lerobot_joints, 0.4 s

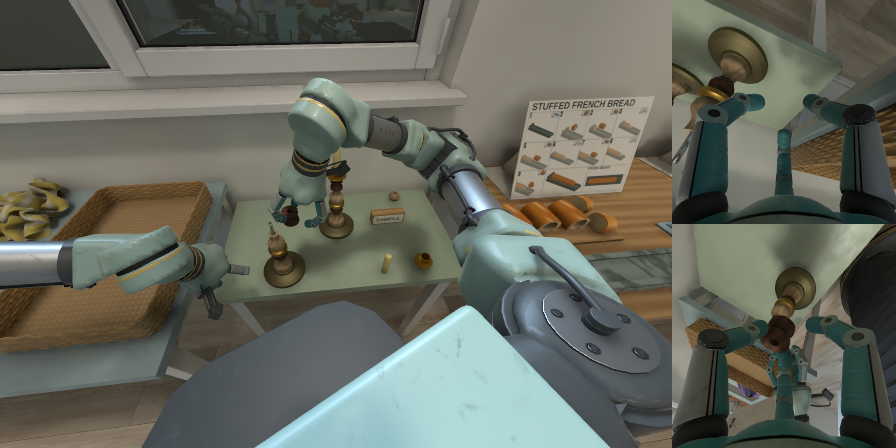R joints 80 39 -59 128 -143 126 63, 446 -126 963, 28 20 -94, -89 43 -17, 45, tips 0 -29 147, 32 18 147, -22 14 147. L joints 102 27 -115 129 -143 76 -150, 455 56 852, 40 -19 -90, -41 84 -36, 50, tips 0 33 147, 29 -17 147, -29 -16 147. Torso joints 284. Base. Head -29 48. Camera 95 -38 1318, 59 -32 -74, -48 -88 0
{"right_j1.pos": 79.6, "right_j2.pos": 38.7, "right_j3.pos": -59.3, "right_j4.pos": 127.7, "right_j5.pos": -142.5, "right_j6.pos": 126.1, "right_j7.pos": 63.1, "right_grip.pos": 32, "right_thumb_x.pos": 0.0, "right_thumb_y.pos": -29.1, "right_thumb_z.pos": 146.5, "right_index_x.pos": 31.6, "right_index_y.pos": 18.1, "right_index_z.pos": 146.7, "right_middle_x.pos": -22.2, "right_middle_y.pos": 14.3, "right_middle_z.pos": 146.9, "left_j1.pos": 102.4, "left_j2.pos": 27.4, "left_j3.pos": -114.6, "left_j4.pos": 129.2, "left_j5.pos": -142.8, "left_j6.pos": 75.6, "left_j7.pos": -150.3, "left_grip.pos": 35, "left_thumb_x.pos": 0.0, "left_thumb_y.pos": 33.3, "left_thumb_z.pos": 146.7, "left_index_x.pos": 28.5, "left_index_y.pos": -16.9, "left_index_z.pos": 146.9, "left_middle_x.pos": -28.5, "left_middle_y.pos": -16.3, "left_middle_z.pos": 146.8, "t1.pos": 284.2, "forward.pos": 0.0, "left.pos": 0.0, "turn_left.pos": 0.0, "pan.pos": -28.7, "tilt.pos": 47.8}

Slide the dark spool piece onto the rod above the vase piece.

{"right_j1.pos": 81.6, "right_j2.pos": 31.4, "right_j3.pos": -62.1, "right_j4.pos": 120.3, "right_j5.pos": -144.8, "right_j6.pos": 125.2, "right_j7.pos": 63.9, "right_grip.pos": 21, "right_thumb_x.pos": 0.0, "right_thumb_y.pos": -22.2, "right_thumb_z.pos": 144.3, "right_index_x.pos": 31.8, "right_index_y.pos": 18.8, "right_index_z.pos": 146.7, "right_middle_x.pos": -16.3, "right_middle_y.pos": 6.1, "right_middle_z.pos": 143.9, "left_j1.pos": 102.5, "left_j2.pos": 27.4, "left_j3.pos": -114.6, "left_j4.pos": 129.3, "left_j5.pos": -142.9, "left_j6.pos": 75.6, "left_j7.pos": -150.2, "left_grip.pos": 35, "left_thumb_x.pos": 0.0, "left_thumb_y.pos": 33.8, "left_thumb_z.pos": 146.8, "left_index_x.pos": 29.1, "left_index_y.pos": -17.7, "left_index_z.pos": 146.7, "left_middle_x.pos": -28.9, "left_middle_y.pos": -16.5, "left_middle_z.pos": 146.8, "t1.pos": 284.2, "forward.pos": 0.1, "left.pos": 0.1, "turn_left.pos": 0.0, "pan.pos": -28.6, "tilt.pos": 47.8}
